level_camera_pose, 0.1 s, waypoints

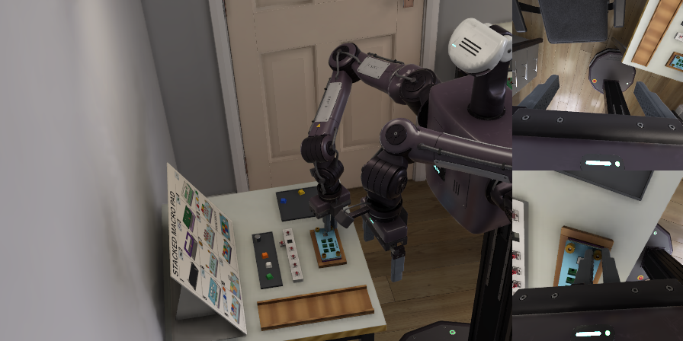R 79 1494 1487, 0 100 0, 88 0 48, 12. L 154 1090 992, 0 100 0, -33 0 94, 110. Base. Camera 1532, -6 65 76, 100 9 0
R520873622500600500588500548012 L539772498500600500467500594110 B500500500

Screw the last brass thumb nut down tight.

R520873622500600500594500466006
